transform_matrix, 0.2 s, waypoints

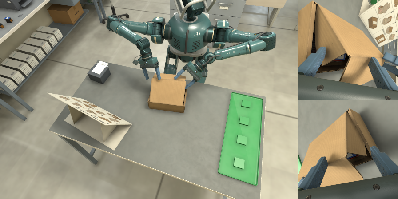R 455 -163 177, 41 30 -86, -24 -87 -43, 85. L 452 11 160, 50 -65 -57, -12 -70 70, 85. Base. Camera 1176 69 1059, -52 -20 -83, -23 97 -9
right matrix: 0.877 -0.244 0.413 0.455 -0.385 -0.871 0.303 -0.163 0.285 -0.425 -0.859 0.177; gripper: 0.085
left matrix: 0.858 -0.119 0.499 0.452 0.283 -0.702 -0.653 0.011 0.428 0.702 -0.569 0.160; gripper: 0.085
base: 0.000 0.000 0.000

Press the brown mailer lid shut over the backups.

right matrix: 0.878 -0.283 0.386 0.453 -0.395 -0.884 0.251 -0.164 0.270 -0.373 -0.888 0.167
left matrix: 0.858 -0.117 0.500 0.447 0.284 -0.703 -0.652 0.019 0.428 0.702 -0.570 0.165
